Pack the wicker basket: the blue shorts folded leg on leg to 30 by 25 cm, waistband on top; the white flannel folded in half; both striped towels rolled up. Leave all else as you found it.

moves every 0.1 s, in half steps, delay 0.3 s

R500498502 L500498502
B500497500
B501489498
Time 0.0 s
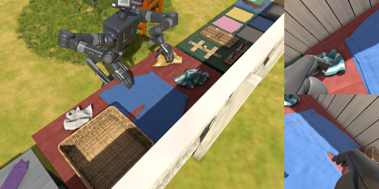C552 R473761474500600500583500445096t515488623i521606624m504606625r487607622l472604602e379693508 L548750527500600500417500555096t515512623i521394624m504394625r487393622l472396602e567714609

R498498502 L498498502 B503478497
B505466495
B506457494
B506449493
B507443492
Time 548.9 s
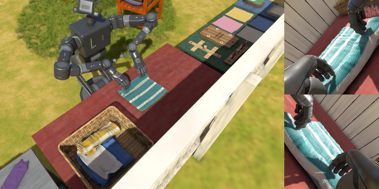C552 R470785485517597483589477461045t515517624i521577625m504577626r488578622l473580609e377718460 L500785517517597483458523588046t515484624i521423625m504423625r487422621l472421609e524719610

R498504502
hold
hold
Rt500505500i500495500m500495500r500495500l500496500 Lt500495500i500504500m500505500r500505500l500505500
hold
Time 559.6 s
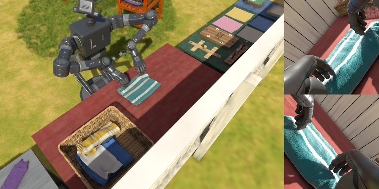C552 R469782487517597483589478461048t515516624i521578626m504578626r488578622l472580609e378713461 L498782520517597484458522588047t515484624i521422625m504422625r488422622l472420609e523714611

R500512500 L498514500
Rm500499500
Ri500499500 Lm500499500
hold
R498502502
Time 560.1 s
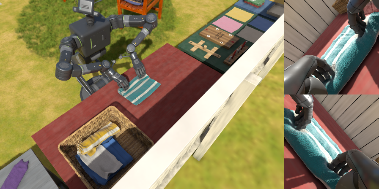C552 R469789488519597482589475461048t515516624i521578626m504578625r488578622l472580609e379719460 L498789520519596481459525588046t515484624i521422625m504423625r488422622l472420609e524719609

Rt500505500i500495500m500495500r500495500l500495500 Lt500495500i500505500m500504500r500505500l500505500
R498502502
Rt500505500i500495500m500495500r500495500l501495500 L500502502502500502500i500505500m500504500r500505500l500504500
Rt500504500i500494500m500494500r500494500l501495500 Lt500496500i500505500m500504500r500505500l500505500
R498502502t500504500l500495500 Li500505500m500504500r500505500l500505500
Rt500504500i500494500m500494500r500494500l500495500 Lt500496500i500506500m500504500r500505500l500505500
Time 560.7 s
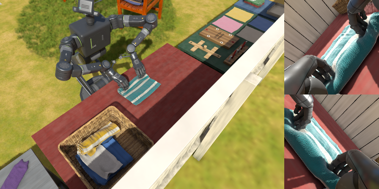C552 R469789488519596482589475461040t515520624i521575626m504575626r488574622l472576609e379719460 L498789519519596481459525587040t515480624i521425626m504425625r488426622l472424609e524719609

R498504500503500504500t500504500i500493499m500494499r500494500l500495500 Lt500496500i500506500m500505500r500506500l500505500
Rt500504500i500493499m500493499r500494500l500495500 L498504502504500501500t500496500i500507499m500505500r500506500l500505500
Rt500504500i500493499m500494499r500494499l500495500 Lt500496500i500508499m500505500r500506500l501506500
Rt500504500m500494500r500494499l500495500 Lt500496500i500505499m500505500r500506499l501506500
Rt500504500i500495500m500494500r500494500l500495500 L499506504t500496500i500502500m500505500r500507499l500506500
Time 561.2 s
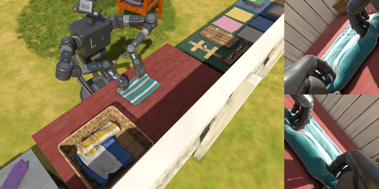C552 R469789487519597483589476461028t515526624i521569626m504568626r488565622l472567609e379719460 L498789519518597481459525588031t515474624i521428626m504429625r488434622l472433609e524719609

Rt500505500i501500500m500494500r500495500l500494500 L501506504503500504500t500496500m500506500r500506499l500505500
R496506501503500504500t500505500m500493499r500494500l500494500 Lt500496500m500506500r500505500l500505500
Rt500506500m500498499r500493499l500494500 Lt499495500m500502499r500505500l500506500
Rt500506500r500493499l500494500 L499506504504498501500t499495500r500505500l500506500
Rt499507499r500493499l500494500 Lt499494500r500506499l500506500
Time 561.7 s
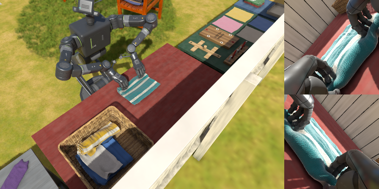C552 R469789488519597483589476462020t515530625i521567626m504564627r487559622l472560609e379719460 L498789519518597482459524588024t516470625i521430626m504432627r488441622l472441609e524719609

Rt499508499r500493499l501494500 L501506504t500493499r500507499l500506500
R498506500503502504500t499506499r501498499 L501508504t500493499m500502499r500506499
Rt501516495i499493499m500495498r501505498l501510500 L501508504503500504500t499493499r500506499
Rt503529487i499485496m500490496r501504498 Lr500506499
Rt504537480i499480493m500487495 Lt499495500m500501500
